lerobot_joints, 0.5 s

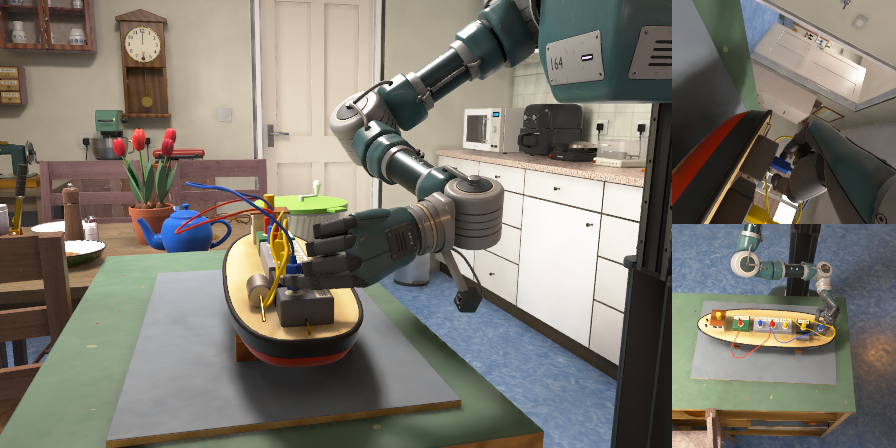R joints 58 9 -113 105 -28 -90 23, 471 124 960, 90 -36 -25, 37 93 0, 11, tips 15 28 124, 15 66 125, 6 43 73, -10 39 64, -21 39 59. Torso joints 805. Camera 496 734 1136, -11 -98 -19, -99 11 0
{"j1.pos": 57.5, "j2.pos": 8.8, "j3.pos": -113.1, "j4.pos": 105.4, "j5.pos": -28.0, "j6.pos": -89.7, "j7.pos": 23.3, "grip.pos": 12, "thumb_x.pos": 14.7, "thumb_y.pos": 28.3, "thumb_z.pos": 124.0, "index_x.pos": 15.2, "index_y.pos": 65.7, "index_z.pos": 125.5, "middle_x.pos": 6.1, "middle_y.pos": 43.2, "middle_z.pos": 73.2, "ring_x.pos": -10.0, "ring_y.pos": 39.1, "ring_z.pos": 63.9, "little_x.pos": -21.3, "little_y.pos": 39.1, "little_z.pos": 58.9, "t1.pos": 804.5}

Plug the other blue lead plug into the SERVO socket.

{"j1.pos": 59.9, "j2.pos": 13.0, "j3.pos": -103.6, "j4.pos": 112.3, "j5.pos": -11.8, "j6.pos": -83.8, "j7.pos": 24.0, "grip.pos": 11, "thumb_x.pos": 14.8, "thumb_y.pos": 28.4, "thumb_z.pos": 124.0, "index_x.pos": 15.1, "index_y.pos": 65.2, "index_z.pos": 125.4, "middle_x.pos": 5.9, "middle_y.pos": 43.5, "middle_z.pos": 73.1, "ring_x.pos": -10.0, "ring_y.pos": 39.7, "ring_z.pos": 65.3, "little_x.pos": -21.4, "little_y.pos": 39.4, "little_z.pos": 59.5, "t1.pos": 805.9}
